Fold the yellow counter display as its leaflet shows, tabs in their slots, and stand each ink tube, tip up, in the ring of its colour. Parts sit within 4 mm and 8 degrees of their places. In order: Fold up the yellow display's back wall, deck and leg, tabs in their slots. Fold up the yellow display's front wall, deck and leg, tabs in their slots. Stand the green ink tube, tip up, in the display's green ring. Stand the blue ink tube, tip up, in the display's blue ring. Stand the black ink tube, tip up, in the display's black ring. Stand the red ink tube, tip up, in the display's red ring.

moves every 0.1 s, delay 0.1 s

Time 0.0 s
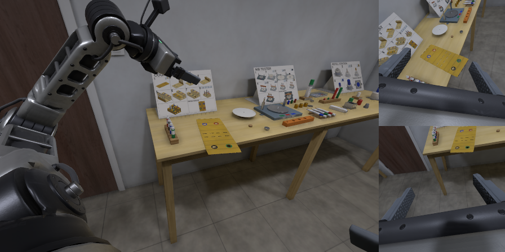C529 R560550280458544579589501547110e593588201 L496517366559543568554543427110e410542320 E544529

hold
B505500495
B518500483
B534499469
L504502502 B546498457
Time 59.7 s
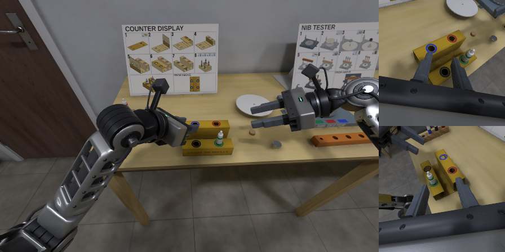C545 R542572331415549521524500597051e611571255 L496577329553557563577500436035e424594263 E500545

L448503510500490500500e472498480
L448504510500490500500e474497479
L448504509500491500500e474495479
L447504510500491500500e475493479
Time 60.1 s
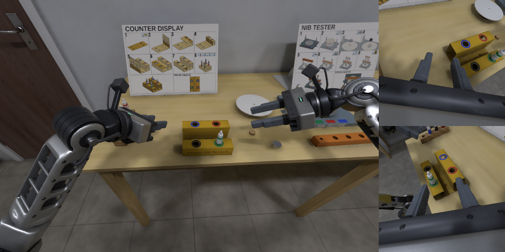C545 R542572331415549521524500597051e611571255 L473578333543557570585499448035e411593254 E500545

L447504510500491500500e477492480
L447504509500491501500e480492481
L448503509500491501500
L452503509500491500500
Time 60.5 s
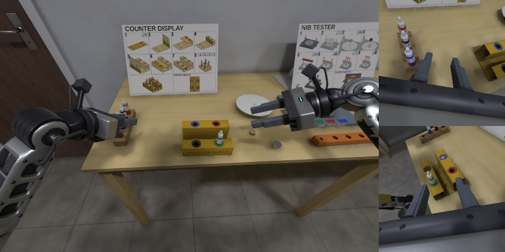C545 R542572331415549521524500597051e611571255 L449580337533557575591500459035e401589245 E500545

L470502505500494500500
hold
L499500500
hold
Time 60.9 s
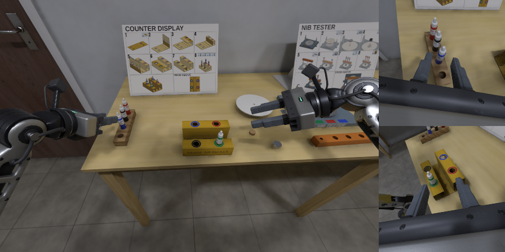C545 R542572331415549521525500597051e611571255 L436581340527557577595500467035e397587241 E500545

L501502502
L505509512
L509516522
L508516522
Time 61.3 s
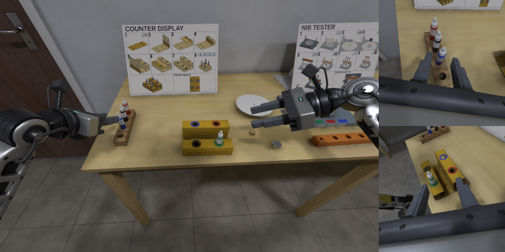C545 R542572331415549521525500597051e611571255 L437582342527557577595500467035e398588242 E500545

L506511516
R500500500 L503506508
hold
hold
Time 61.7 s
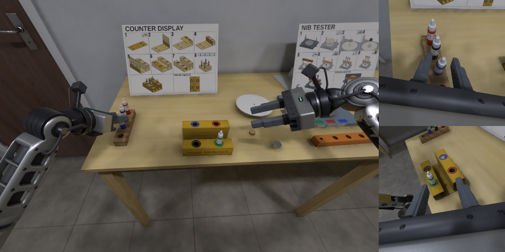C545 R542572331415549521525500597051e611571255 L439588349527557577595500467035e402589247 E500545

L500500499500500500464
hold
hold
hold
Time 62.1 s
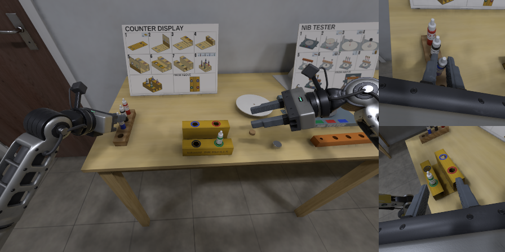C545 R542572331415549521525500597051e611571255 L439588349527557577595500467016e402589247 E500545

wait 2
L500497500
L500489500
L501479500
L509473499
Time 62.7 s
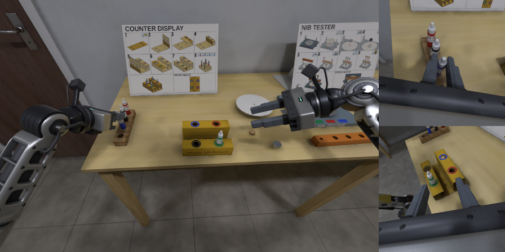C545 R542572331415549521524500597051e611571255 L440584349527557577595500467016e401589248 E500545

L520471497500501500500
L534476496500504500500
L545483495500508500500
L551487495500511500500
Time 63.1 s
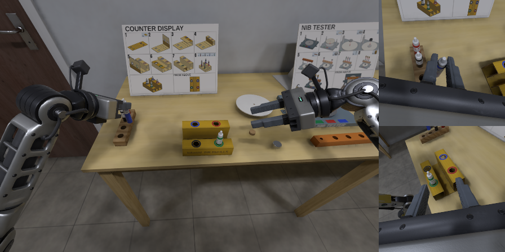C545 R542572331415549521525500597051e611571255 L453573347531557576592500462016e405587259 E500545

L553489494500512500500
L554492495500513499500e526501522
L554494496500513499500
L552497498500513500500
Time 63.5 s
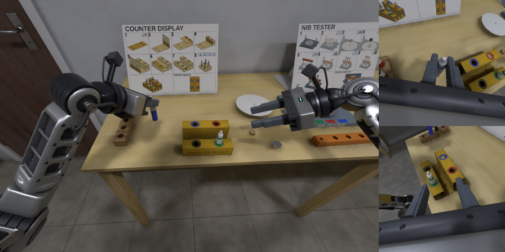C545 R542572331415549521525500597051e611571255 L474569346544557569585500447016e413587267 E500545

L551499499500513500500
L551500500500513500500
L548502500500513500500
L536507500500510499500
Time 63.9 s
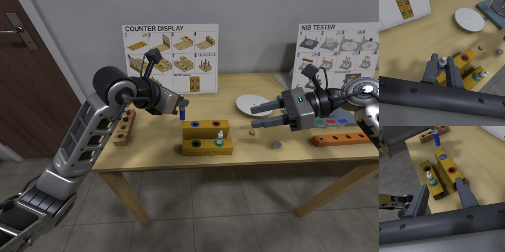C545 R542572331415549521525500597051e611571255 L497569345556558559573500431016e424585276 E500545

L521510500500506499500
L509508500
hold
hold
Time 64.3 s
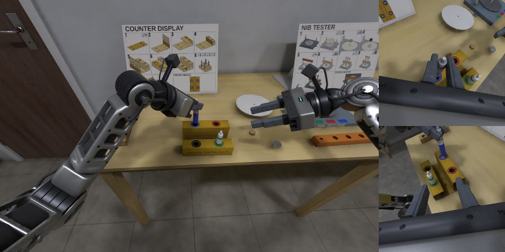C545 R542572331415549521524500597051e611571255 L505572345561557555567499426016e429585278 E500545

hold
L498501499
L498503497
L499506498
L499509499e501506493
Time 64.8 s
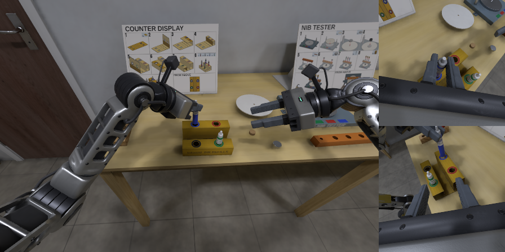C545 R542572331415549521524500597051e611571255 L505573345561557555567499426016e428585277 E500545

L499515500
L500520500
L500524500
L500524500
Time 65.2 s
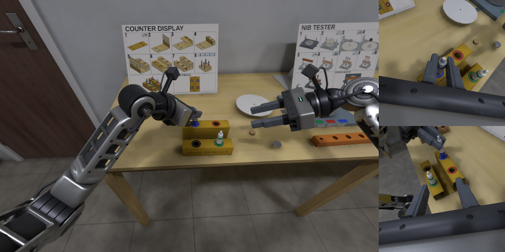C545 R542572331415549521524500597051e611571255 L505580345561557555567499426016e428588274 E500545

L500519500
L500513500
L500507500
hold
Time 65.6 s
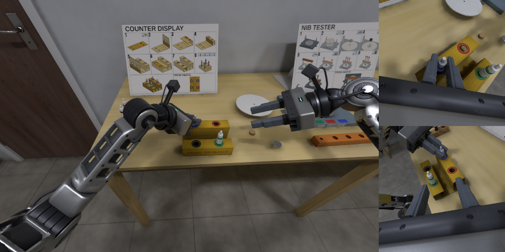C545 R542572331415549521524500597051e611571255 L505588345561557555567499426016e427591269 E500545

hold
hold
L500500500500500500515
hold
hold
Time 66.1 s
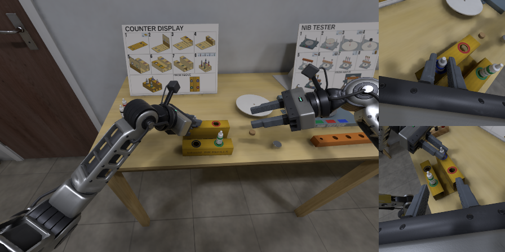C545 R542572331415549521524500597051e611571255 L505588345561557555567499426032e427591269 E500545

hold
L498493497
L493481493
L484475494500499500500
